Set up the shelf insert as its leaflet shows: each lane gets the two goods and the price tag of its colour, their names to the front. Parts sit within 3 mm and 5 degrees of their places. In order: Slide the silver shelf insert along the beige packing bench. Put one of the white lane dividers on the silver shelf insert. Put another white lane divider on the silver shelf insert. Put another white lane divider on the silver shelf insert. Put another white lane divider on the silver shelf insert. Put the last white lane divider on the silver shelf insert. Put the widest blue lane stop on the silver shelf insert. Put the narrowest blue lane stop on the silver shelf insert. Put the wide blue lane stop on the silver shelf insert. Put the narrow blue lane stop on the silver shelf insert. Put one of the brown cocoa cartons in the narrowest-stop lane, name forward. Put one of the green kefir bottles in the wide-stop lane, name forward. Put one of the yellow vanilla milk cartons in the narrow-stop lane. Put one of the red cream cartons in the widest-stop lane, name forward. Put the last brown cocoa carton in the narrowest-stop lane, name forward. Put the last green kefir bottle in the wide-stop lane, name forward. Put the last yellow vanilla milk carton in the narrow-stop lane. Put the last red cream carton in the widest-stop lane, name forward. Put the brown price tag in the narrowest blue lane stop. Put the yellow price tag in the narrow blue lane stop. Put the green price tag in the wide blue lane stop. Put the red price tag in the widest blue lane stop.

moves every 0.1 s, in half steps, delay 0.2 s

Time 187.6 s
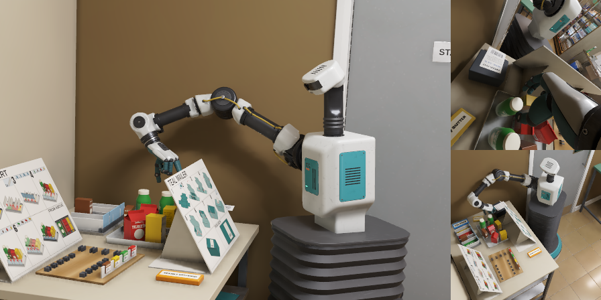C508 R455609787500600500591500458051t515514624i524580625m506580625r490540566l479539560e503539806

hold
R506522498
R508546497499498503500
R505552497
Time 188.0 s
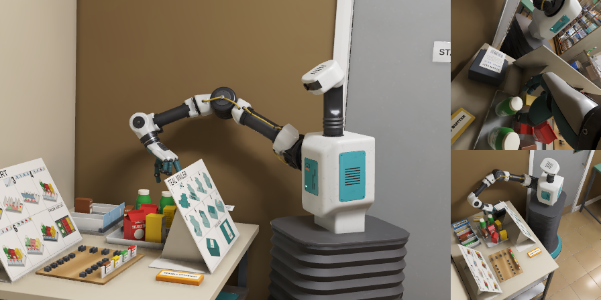C508 R454609787500600500591500458051t515514624i524580625m506580625r490540566l479539560e503539806

R503538498
R503522498
R503506498500500500500
hold
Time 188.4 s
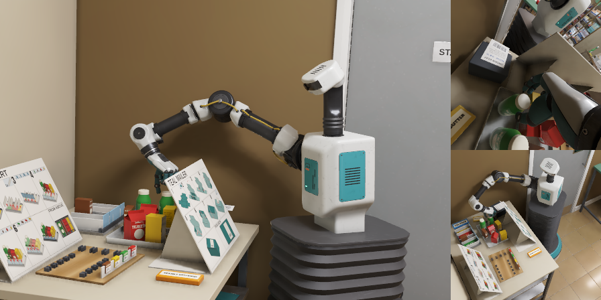C508 R455620787500600500591500459051t515514624i524580625m506580625r490540566l479539560e502542806

hold
Rt500505500i500495500m500496500
hold
Rt500505500i500495500m500496500
Rt500504500i500495500m500496501
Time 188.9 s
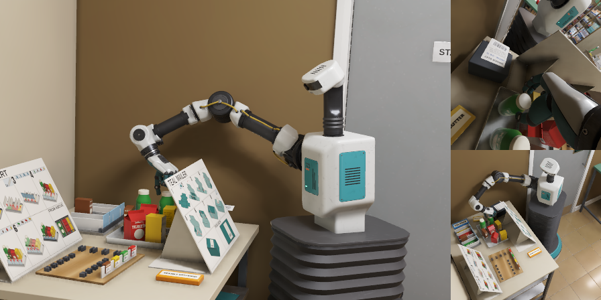C508 R455620787500600500591500459049t515514624i524579625m506579625r490540566l479539560e501543806

Rt500504500i500496500m500496501
Rt500504500i500496500m500496500
Rt500504500i500496500m500494500
Rt500499500i500496500m500495500
